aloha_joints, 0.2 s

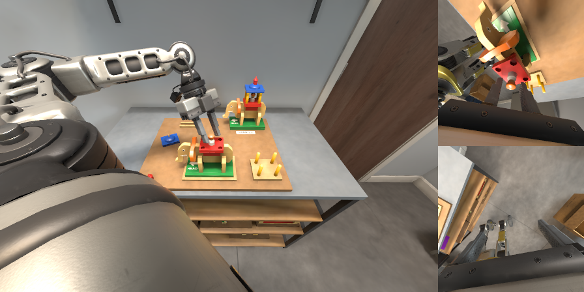R joints -23 126 40 111 -55 89 -140, 368 -285 1159, 0 0 -100, 0 -100 0, 110. L joints 89 91 -85 120 -64 81 -64, 321 305 1033, -1 -45 -89, 100 -2 0, 36. Torso joints 445. Base. Head 44 45. Camera 99 57 1320, 51 49 -71, 69 -72 0
[1.549, 1.596, -1.476, 2.099, -1.115, 1.418, -1.110, 0.32, -0.397, 2.195, 0.695, 1.932, -0.963, 1.550, -2.451, 1.00, 0.445, 0.000, 0.000, 0.000, 0.768, 0.784]

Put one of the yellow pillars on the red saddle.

[1.604, 1.514, -1.399, 2.080, -1.110, 1.515, -0.999, 0.32, -0.398, 2.196, 0.695, 1.931, -0.964, 1.549, -2.453, 1.00, 0.445, 0.000, 0.000, 0.000, 0.768, 0.785]
